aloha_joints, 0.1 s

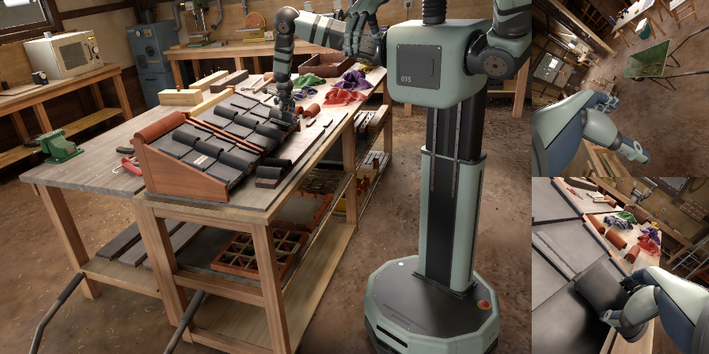R joints 130 43 -54 109 17 3 101, 113 -668 943, 14 -30 -94, -91 -42 0, 43, tips 13 11 105, 17 67 105, 2 67 105, -11 66 102. L joints 158 15 54 81 67 -34 -27, 519 117 1353, 0 0 -100, -100 0 0, 81, tips 13 10 103, 18 -89 104, 3 -89 105, -11 -90 102. Torso joints 812. Base. Camera 1214 681 1516, -52 -73 -44, -77 63 -14
[2.755, 0.257, 0.934, 1.413, 1.172, -0.586, -0.464, 1.00, 0.013, 0.010, 0.103, 0.018, -0.089, 0.104, 0.003, -0.089, 0.105, -0.011, -0.090, 0.102, 2.269, 0.745, -0.938, 1.904, 0.302, 0.046, 1.763, 0.54, 0.013, 0.011, 0.105, 0.017, 0.067, 0.105, 0.002, 0.067, 0.105, -0.011, 0.066, 0.102, 0.812, 0.000, 0.000, 0.000]

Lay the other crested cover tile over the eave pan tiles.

[2.755, 0.259, 0.934, 1.415, 1.172, -0.585, -0.465, 1.00, 0.013, 0.010, 0.103, 0.018, -0.089, 0.104, 0.003, -0.089, 0.105, -0.011, -0.090, 0.102, 2.269, 0.749, -0.938, 1.895, 0.298, 0.051, 1.757, 0.36, 0.015, 0.053, 0.089, 0.017, 0.043, 0.099, 0.003, 0.053, 0.101, -0.010, 0.061, 0.101, 0.812, 0.000, 0.000, 0.001]
